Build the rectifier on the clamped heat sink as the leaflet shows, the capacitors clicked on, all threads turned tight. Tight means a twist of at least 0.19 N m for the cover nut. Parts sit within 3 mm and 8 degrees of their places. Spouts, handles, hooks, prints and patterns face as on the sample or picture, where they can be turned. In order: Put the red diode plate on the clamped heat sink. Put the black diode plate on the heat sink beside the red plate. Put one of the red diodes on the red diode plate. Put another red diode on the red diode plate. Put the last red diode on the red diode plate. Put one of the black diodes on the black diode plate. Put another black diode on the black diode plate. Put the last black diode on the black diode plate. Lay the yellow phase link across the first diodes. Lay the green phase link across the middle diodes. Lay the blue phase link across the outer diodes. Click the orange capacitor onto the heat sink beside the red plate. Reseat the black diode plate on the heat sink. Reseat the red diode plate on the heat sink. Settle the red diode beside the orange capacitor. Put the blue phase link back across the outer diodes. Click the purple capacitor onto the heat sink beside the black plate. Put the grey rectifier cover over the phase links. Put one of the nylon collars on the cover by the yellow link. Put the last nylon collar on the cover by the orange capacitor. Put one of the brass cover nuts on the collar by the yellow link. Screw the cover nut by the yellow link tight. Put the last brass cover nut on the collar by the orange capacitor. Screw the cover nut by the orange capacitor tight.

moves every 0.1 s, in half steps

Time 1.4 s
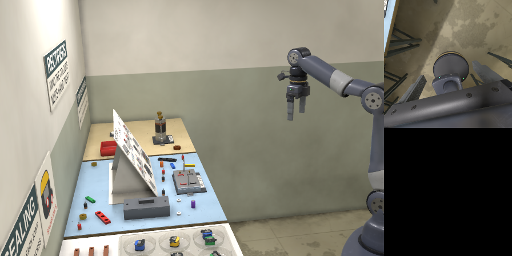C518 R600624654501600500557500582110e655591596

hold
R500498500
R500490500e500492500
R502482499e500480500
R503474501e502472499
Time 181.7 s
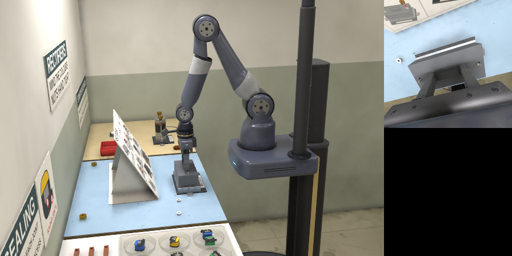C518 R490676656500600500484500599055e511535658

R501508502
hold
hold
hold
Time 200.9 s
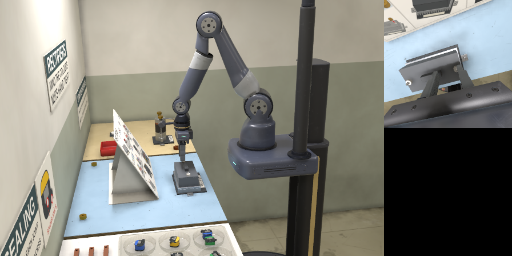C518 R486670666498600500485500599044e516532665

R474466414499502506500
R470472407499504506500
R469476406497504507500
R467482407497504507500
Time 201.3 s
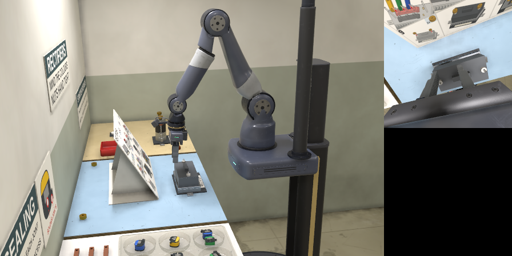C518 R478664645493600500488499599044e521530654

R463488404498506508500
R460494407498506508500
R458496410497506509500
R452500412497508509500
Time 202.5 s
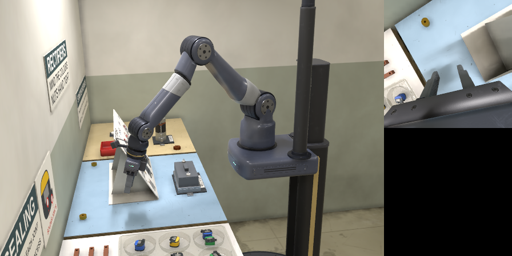C518 R440671596475597501503500600044e503551625

R408528470500506507500
R408528477501506504500
R407528482499506506500
R407526487499506506500
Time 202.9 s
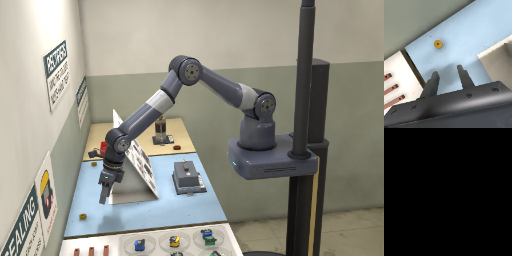C518 R416678589471596503509500600044e493568621

R408528491501506504500
R419528494501506504500
R433524496
R456518498499502503500
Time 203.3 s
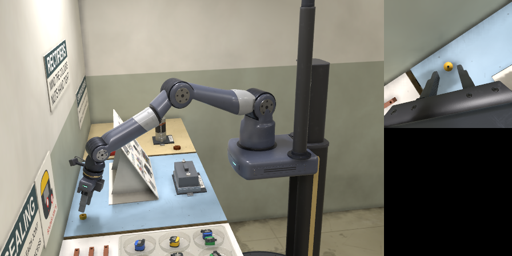C518 R399685587470595504512499599044e484588620

R477514501
R491506501
hold
hold
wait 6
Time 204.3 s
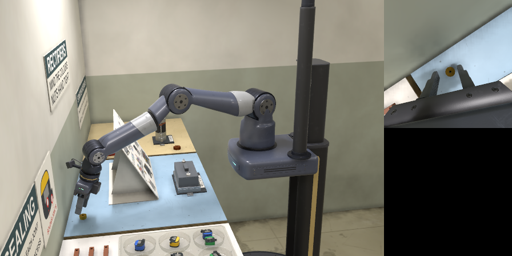C518 R397686587469595504513500599044e483593620

R502508503
R502518506
R501526504
R501524502
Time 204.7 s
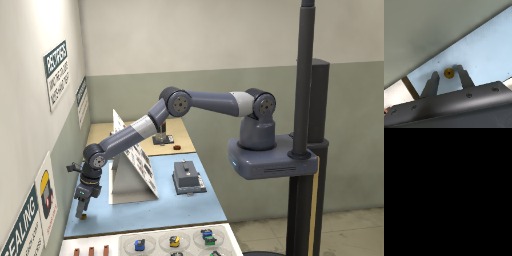C518 R397691588469595504513500599044e483595620

R501522502
R502518503
R502508503
hold
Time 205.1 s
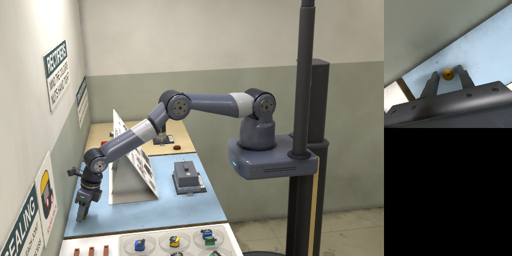C518 R397694588469595504513500599044e482598620

R501498502
R501498502500500500460
R501498502500500500460
R501498502500500500460
hold
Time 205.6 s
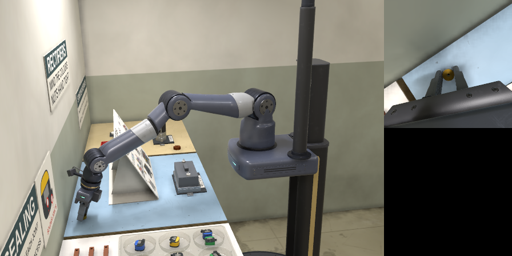C518 R397694588469595505513499599025e482599620

hold
hold
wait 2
R504490502
R508480502498498501500
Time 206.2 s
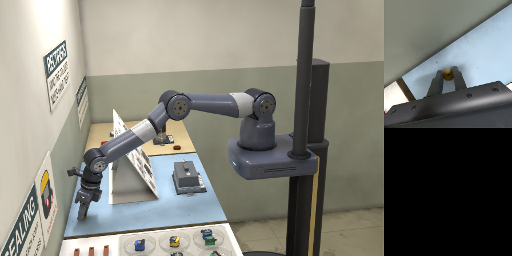C518 R397694588469595505513499599024e482598620

R526472502498490501500
R547466502500480500500
R570462501500472500500
R586462503500468500500
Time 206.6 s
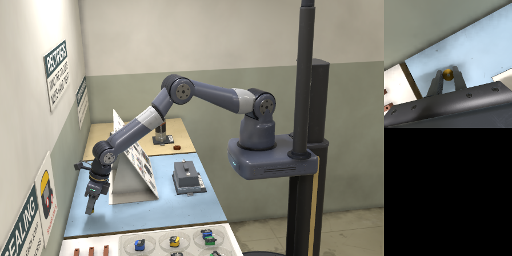C518 R407687588468595500499500600024e486581621

R594466508500466500500
R598470507502466499500
R601472505502466499500
R603472504499466498500
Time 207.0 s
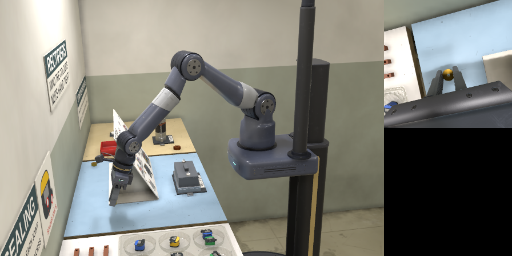C518 R428680588469595492473500596024e496562622

R600474506499466498500
R603476507502464499500
R603476507502464499500
R600476506500466500500
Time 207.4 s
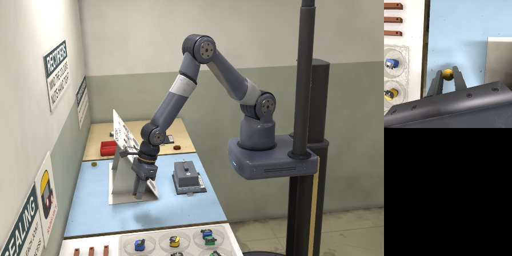C518 R450675589472595484448500586024e506548625

R587478505499468498500
R573482505501474497500
R553488504502482499500
R533492502500488500500
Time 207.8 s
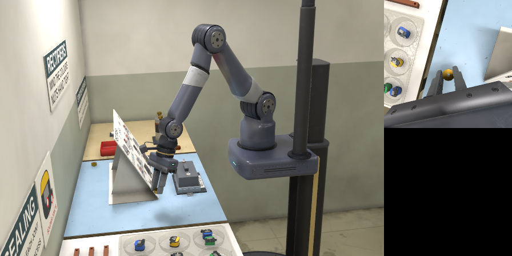C518 R466671590477595479432500574024e514541627

R514496503
R504496502
hold
hold
hold
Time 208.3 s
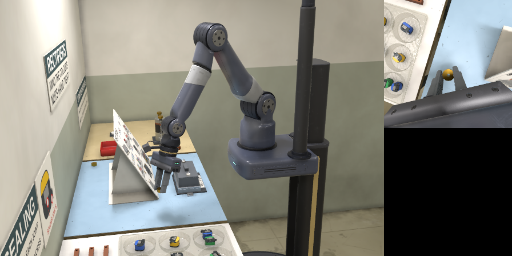C518 R468670590477595478431500572024e515540627

B498492500
B494478500
B490463500
B487453501
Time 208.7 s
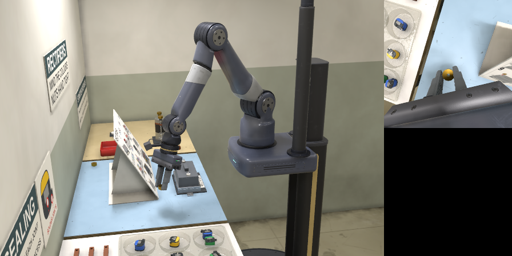C518 R469670599477595479431500572024e516540636

B486448501
B486448501
B487453500
R502500499 B489462500
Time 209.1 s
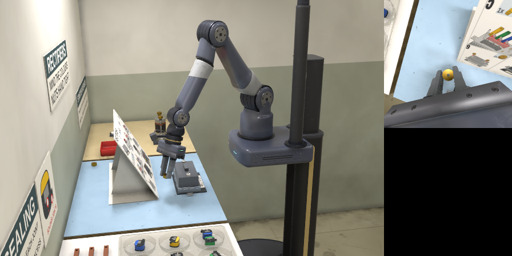C518 R472670622477595478431500572024e519540659

B493475500
hold
hold
hold
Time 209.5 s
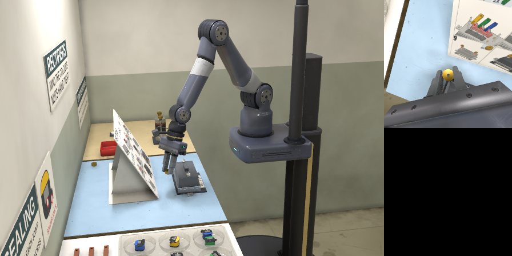C518 R473670628477595478431500572024e519540666

hold
hold
R509496506500498500500
R517494511500494500500
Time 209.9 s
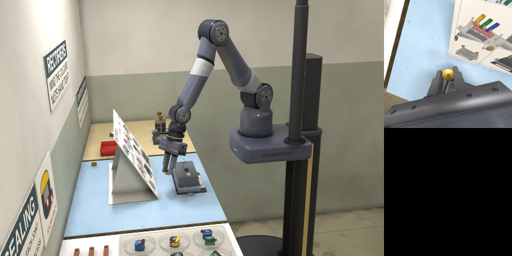C518 R473670629478595478430500572024e520540666

R534488518500488500500
R547484524500482500500
R558480529500478500500
R563478530500476500500
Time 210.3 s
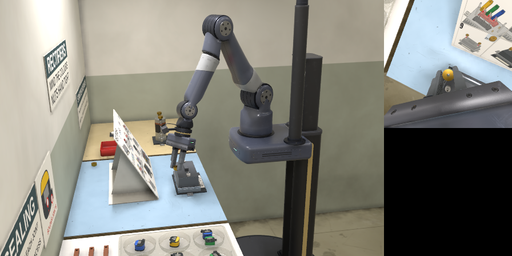C518 R483667633480595476422500562024e525535670

R554480527500480500500
R539486520500484500500
R525496512500490500500
R512506507
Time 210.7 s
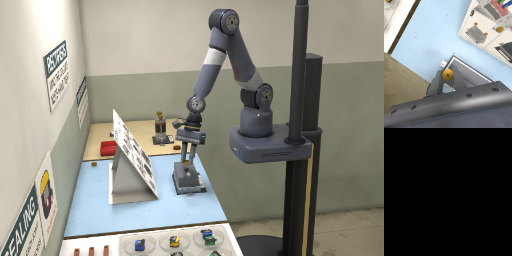C518 R492664637483595473415499552024e530531673

R504508502500498500500
hold
hold
R499498503
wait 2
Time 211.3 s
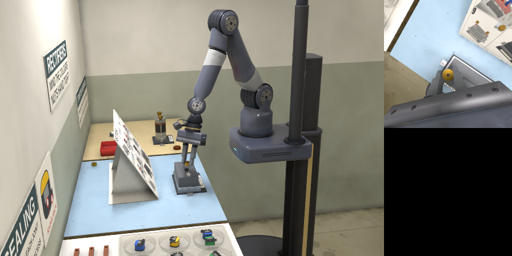C518 R492665638483595473414499551024e529532673

hold
hold
hold
R500500500
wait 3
R502504503
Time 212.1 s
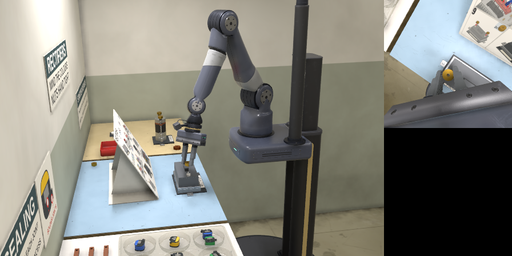C518 R492666637483595473414499551024e529532673

R503510505
R503518508
R504522509
R503518508
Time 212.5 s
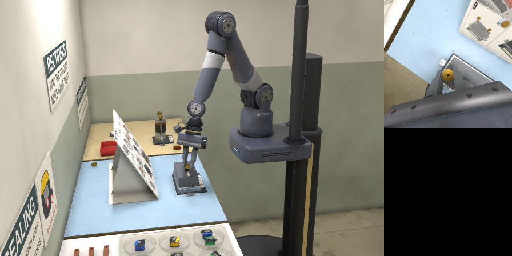C518 R493669639483595473414500552024e526534671

R503512505
R501510502
R496510498
R496510498
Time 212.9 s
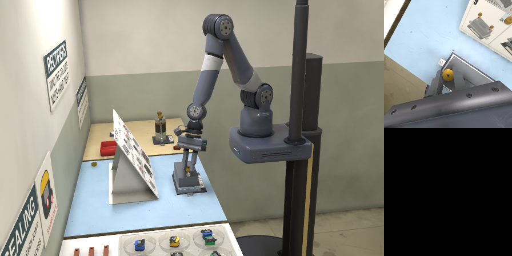C518 R493672639484595474414500552024e524536670

R501510502
hold
hold
hold
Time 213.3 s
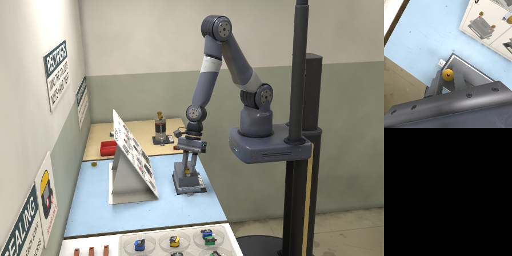C518 R492674638483595473414500551024e523537669

hold
hold
R502500503500500500510
R502500503500500500509
hold
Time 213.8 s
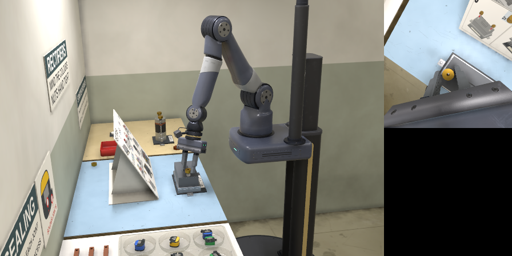C518 R493674639483595473414500552033e523537669

hold
R501500502501500497500
R503500501506500494500
R503500501512500492500
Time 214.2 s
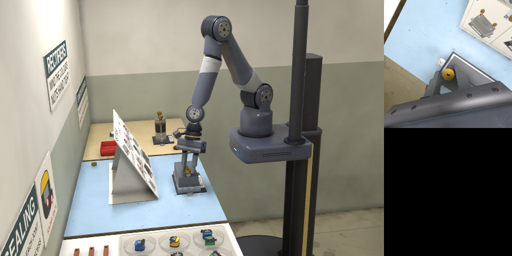C518 R493674638486596476414501551033e523537669

R504502502518500491500
R502502506521500488500
R502502506524500486500
R502502506523500487500
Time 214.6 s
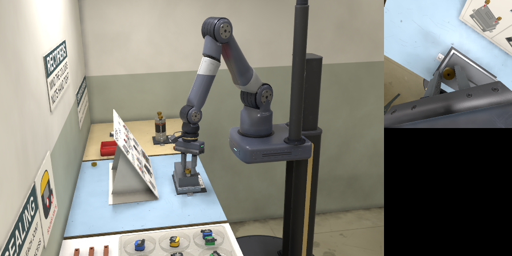C518 R493674639494599490414500551033e523538666

R501500504518500491500
R502500503512500492500
hold
hold
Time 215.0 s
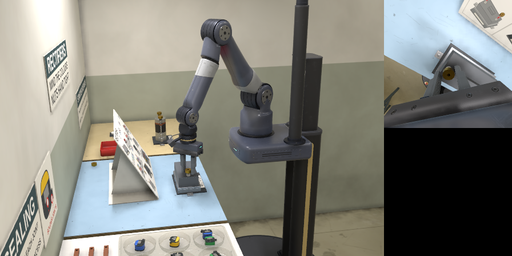C518 R493675639500600499414500551033e522540663

R501498502500500500467
hold
hold
hold
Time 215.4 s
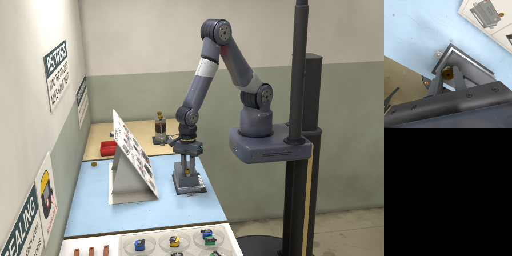C518 R493675639500600500414500551024e522540663

R503498501500502500500
R503498501500522500500
R503498501500550500500
R503498501500574500500
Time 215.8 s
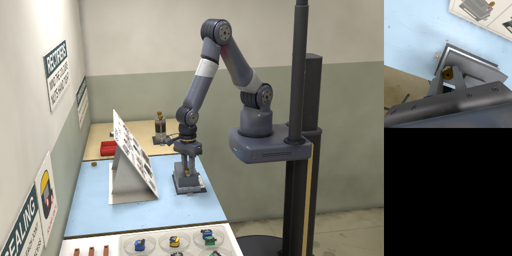C518 R493675639500600500425500566024e522540663

R503498501500592500500
R503498501499598498500
R503498501497600499500
R503498501498602501500
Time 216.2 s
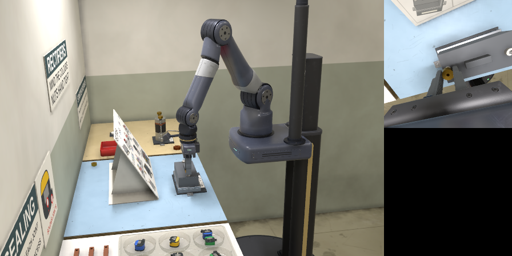C518 R493675639499600500487500599024e522540663

R503498501499600498500
R503498501497600499500
R503498501497600499500
R503498501497600499500
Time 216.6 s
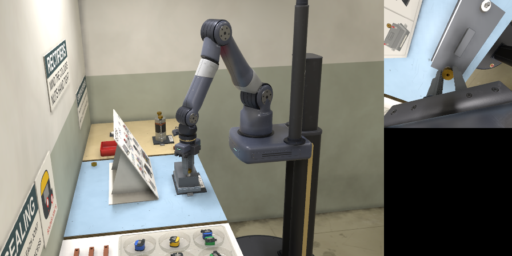C518 R493675639500600501566499575024e522540663

R503498501497600499500
R503498501497600499500
R503498501497600499500
R503498501497602499500
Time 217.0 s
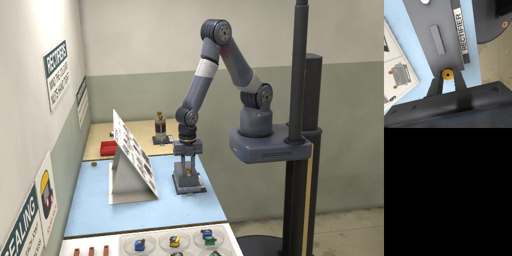C518 R493675639500600501598500518024e522540663

R503498501498600501500
R503498501498592501500
R503498501498580501500
R503498501498552501500
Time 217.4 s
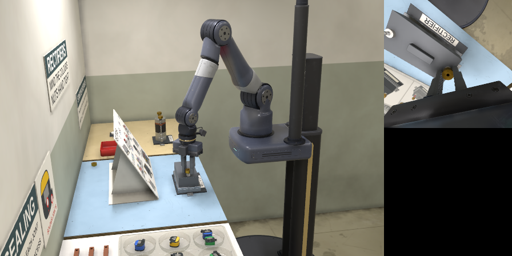C518 R493675639500600501585500448024e522540663

hold
hold
hold
hold
R503498501500500500510
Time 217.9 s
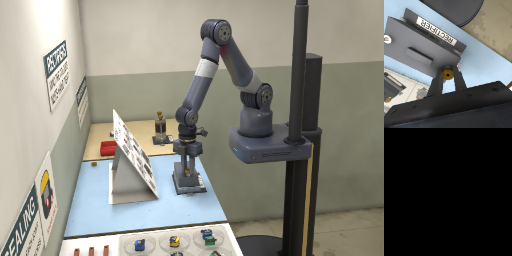C518 R493675639500600501583500444024e522540663

R503498501500500500509
hold
hold
R501498502498492501500
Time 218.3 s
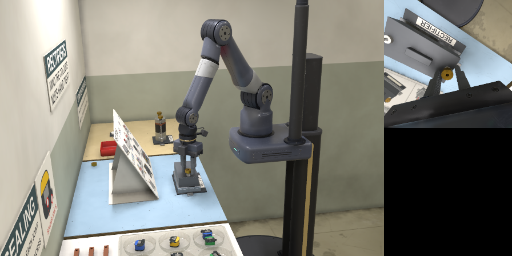C518 R493675639500600501583500445033e522540663

R501498502498464501500
R501498502500436500500
R499500503500414500500
R499500503500402500500
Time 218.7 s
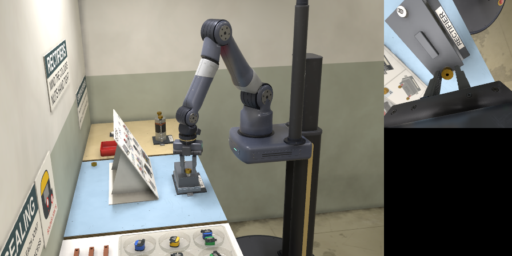C518 R493675639500600500600500495033e522540663

R501498502500398500500
R501498502500400500500
R501500502501400502500
R501500502501398502500
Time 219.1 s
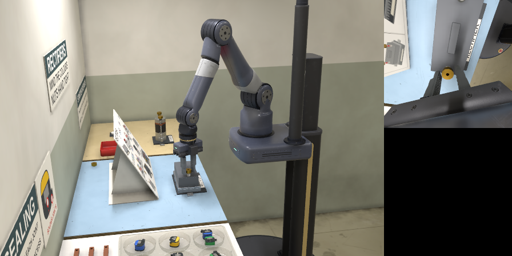C518 R493675639499600501575500566033e522540663

R501498502500398500500
R501498502500396500500
R501498502500396500500
R501498502500398500500
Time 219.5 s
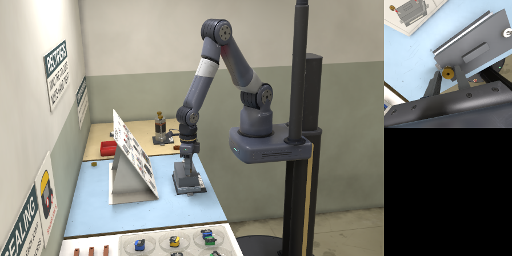C518 R493675639500600500515500599033e522539663

R499500503501400502500
R499500503501398502500
R501498502500398500500
R501498502500398500500
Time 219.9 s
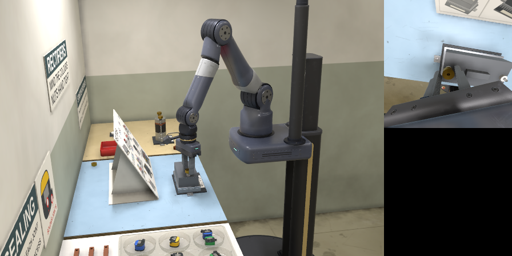C518 R493675639500600500434500576033e522539663

R501500502501398502500
R501500502501398502500
R501498502500396500500
R501498502500396500500
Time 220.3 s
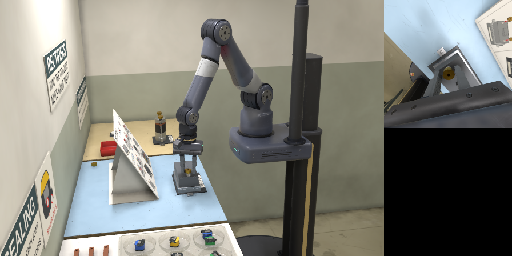C518 R493675639500600499400500507033e522540663

R501498502501398502500
R501500502501398502500
R501500502500396500500
R501498502500398500500
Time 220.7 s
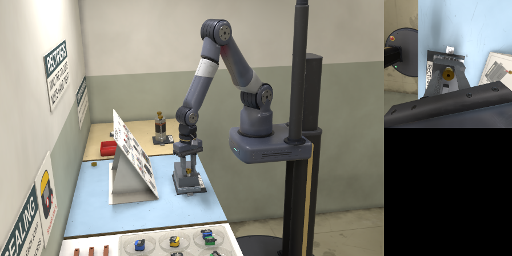C518 R493675639501600499424500435033e522540663

R499498503501398502500
R501498502501402502500
R501500502500414500500
R501500502500432500500
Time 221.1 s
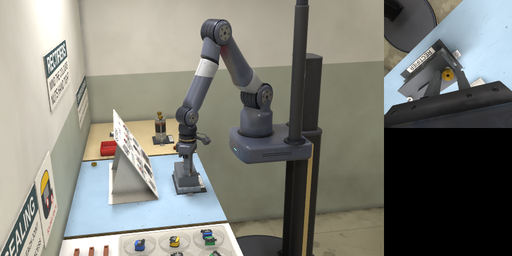C518 R493675639501600500483500401033e522540663

R499498503500464500500
R501498502
hold
R501500502500500500467
